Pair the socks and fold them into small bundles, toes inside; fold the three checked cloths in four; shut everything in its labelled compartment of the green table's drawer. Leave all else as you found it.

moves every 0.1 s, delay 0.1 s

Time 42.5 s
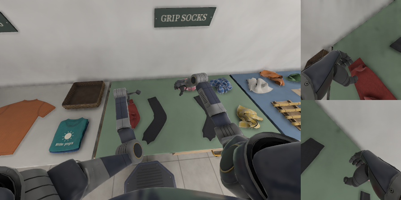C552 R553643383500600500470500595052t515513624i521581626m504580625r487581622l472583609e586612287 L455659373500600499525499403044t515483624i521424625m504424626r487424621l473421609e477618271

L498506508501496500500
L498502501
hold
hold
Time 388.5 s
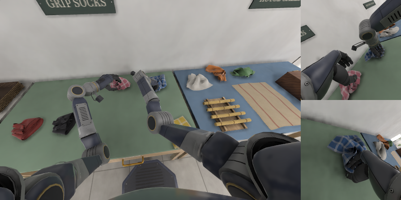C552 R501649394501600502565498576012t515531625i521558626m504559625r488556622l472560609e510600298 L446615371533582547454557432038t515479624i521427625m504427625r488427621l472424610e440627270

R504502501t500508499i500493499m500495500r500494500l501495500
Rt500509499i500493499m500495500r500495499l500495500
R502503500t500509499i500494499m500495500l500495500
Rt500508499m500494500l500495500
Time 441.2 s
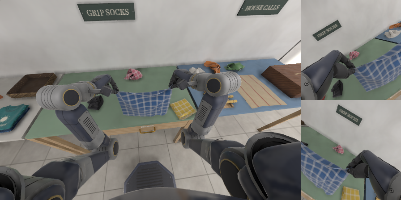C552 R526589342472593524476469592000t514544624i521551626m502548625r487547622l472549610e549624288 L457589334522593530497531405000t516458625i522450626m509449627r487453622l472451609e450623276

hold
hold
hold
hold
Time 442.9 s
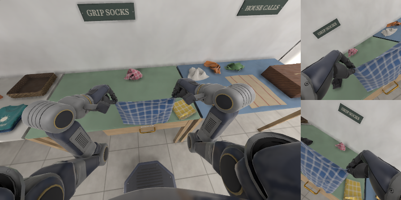C552 R529591328473594522476471593000t514544624i521551626m502548625r487547622l472549610e557626283 L458591320521594527498528404000t516458625i522450626m509449627r487453622l472451609e438626271

R501515493e495511472 L501515493499500500500e506511472
R501517494 L501517494
R501519495 L500518495
R500518497 L499519497501500500500
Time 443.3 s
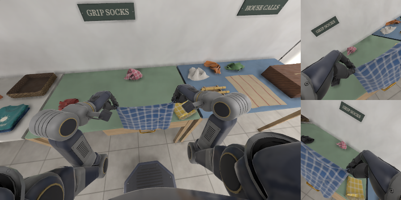C552 R529598325473594521476472593000t514544624i521551626m502548625r487547622l472549610e555631271 L459598317522594526497527404000t516458625i522450626m509449627r487453622l472451609e440631259

R499517501501500500500 L499517501502500501500
R499516508502500500500 L499516508502500501500
R498515514503500499500 L499515514502500501500
R498514520503500499500 L498514520503499501500
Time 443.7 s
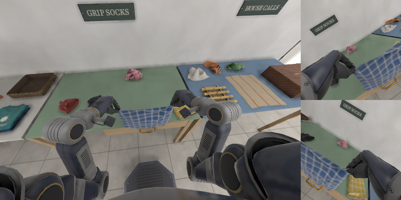C552 R529606327473594522476471593000t514544624i521551626m502548625r487547622l472549610e552634257 L458606319521594528497529404000t516458625i522450626m509449627r487453622l472451609e443634244

R497514524503500500500 L497514524
R496514527503501500500 L497514527503500500500
R496514529503501500500 L496513529504500501500
R496514529504500500500 L496514529503499501500
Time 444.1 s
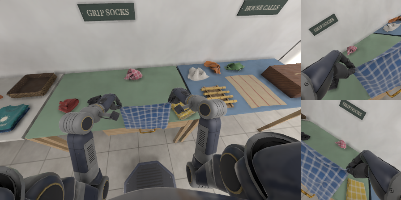C552 R528612337474593526476468592000t514544624i521551626m502548625r487547622l472549610e551634254 L457612329520593531497532405000t516458625i522450626m509449627r487453622l472451609e444634241

R497515529504500500500 L496514529503499501500
R497515526503501500500 L497515527503500500500
R497516523503501500500 L498516523503500500500
R497517521503501500500 L497518521503499501500
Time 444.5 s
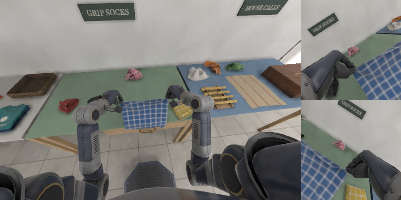C552 R526619350474592530476464590000t514544624i521551626m502548625r487547622l472549610e551634255 L456619342519592535497536407000t516458625i522450626m509449627r487453622l472451609e443634243

R497519519 L497520519503499501500
R498521519502501500500 L498521519
R498522519503501499500 L498521519502499501500
R497521518 L498521519
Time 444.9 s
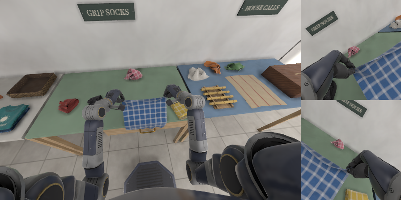C552 R525628360474591533477461589000t514544624i521551626m502548625r487547622l472549610e551634256 L455628352518591538497539408000t516458625i522450626m509449627r487453622l472451609e443634244

R497520518502500500500 L498520518502500501500
R498519518502500500500 L498518518502500501500
R498517518502501499500 L498517517502499501500
R498514518 L498515518
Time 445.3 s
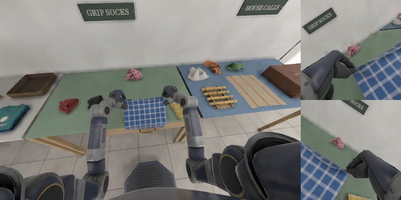C552 R524637369475590535477459588000t514544624i521551626m502548625r487547622l472549610e552634258 L454637361516590540497541409000t516458625i522450626m509449627r487453622l472451609e443634246

R498513518 L498513519
R498512518501500500500 L498511519
R498511518 L498511518
R498510519 L497510518
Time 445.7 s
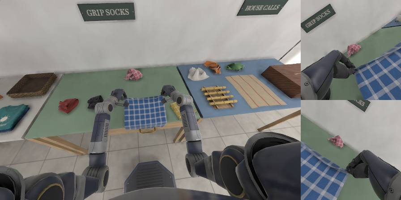C552 R523644377476590536477458588000t514544624i521551626m502548625r487547622l472549610e552633263 L453644369515590541498542409000t516458625i522450626m509449627r487453622l472451609e441633251

R498510518 L497509518
R497509518 L498508518
R497507518 L498508518
R498506518 L498507518
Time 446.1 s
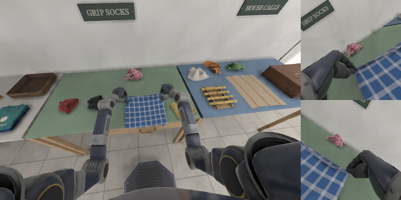C552 R522649386476590536477458588000t514544624i521551626m502548625r487547622l472549610e553631270 L452648378515590541498542409000t516458625i522450626m509449627r487453622l472451609e440631258

R498506517 L498505517
R498504514 L498504514
R499502509 L498502510
R500500504 L499500504
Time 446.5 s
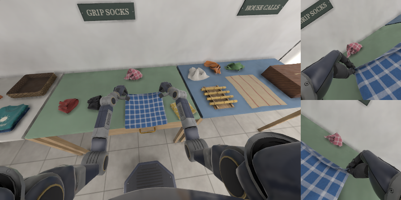C552 R521651393476590536477458588000t514544624i521551626m502548625r487547622l472549610e553629276 L451651386515590541498542409000t516458625i522450626m509449627r487453622l472451609e439629264

R500499500 L500499500
hold
R500499499
hold
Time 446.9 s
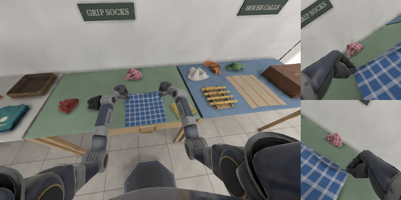C552 R521651395476590537477458588000t514544624i521551626m502548625r487547622l472549610e553628278 L451651387515590541498542409000t516458625i522450626m509449627r487453622l472451609e439628266

hold
hold
R500498498
hold
R500499499
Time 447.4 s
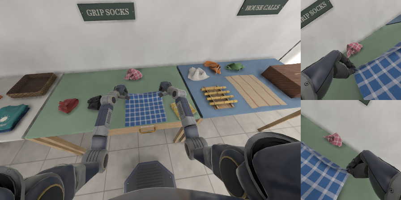C552 R521651395476590537477458588000t514544624i521551626m502548625r487547622l472549610e553629278 L451651387515590541498542409000t516458625i522450626m509449627r487453622l472451609e439629265

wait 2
R500495493 L501495493501500500500
R500490487 L502490486
R501485481501500500500 L503486480
R501484476 L503484476
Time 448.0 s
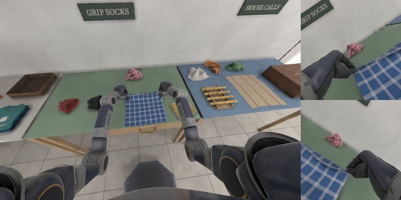C552 R521650392476590537477458588000t514544624i521551626m502548625r487547622l472549610e553629275 L451650384515590542498543410000t516458625i522450626m509449627r487453622l472451609e439630262

R501486474501499500500 L504486473501499500500
R502489474 L504489472
R502493473501500501500 L504493472501500500500
R502497473501500501500 L503496473501500500500
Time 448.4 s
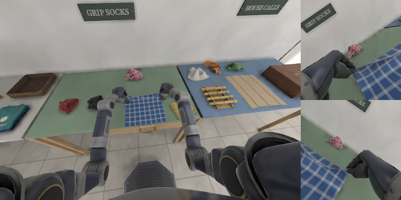C552 R521643382476589538476456587000t514544624i521551626m502548625r487547622l472549610e552632267 L453644373515589543499544410000t516458625i522450626m508449627r487453622l472451609e441632254

R503501472503500500500 L503501472503500501500
R503504471504500500500 L504504471504500501500
R504507471504500501500 L504507471504500500500
R505508472505500501500 L503509472505499500500
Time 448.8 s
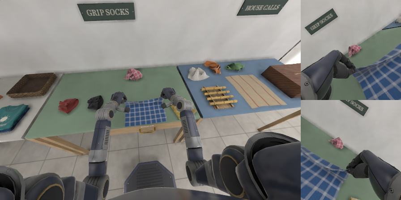C552 R522644370475587542477453585000t514544624i521551626m502548625r487547622l472549610e551634253 L454644361514587547498547412000t516458625i522450626m508449627r487453622l472451609e444634240

R504510474505500501500 L503511474505499501500
R503511476505500501500 L503511476505500501500
R503511478505500501500 L503511478505500501500
R503511480506501501500 L503512479506500501500
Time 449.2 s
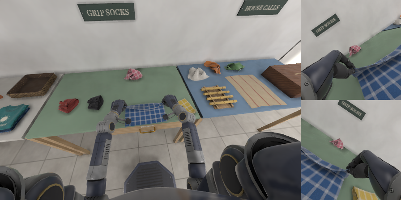C552 R524648359474584548478446581000t514544624i521551626m502548625r487547622l472549610e548633238 L455648351513584553499554416000t516458625i522450626m508449627r487453622l472451609e447633225

R503513481506501500500 L503512481506499501500
R503514481506500500500 L502514482506499501500
R502514483506500501500 L502515483506500500500
R503514486506501501500e501494484 L502515485506500500500
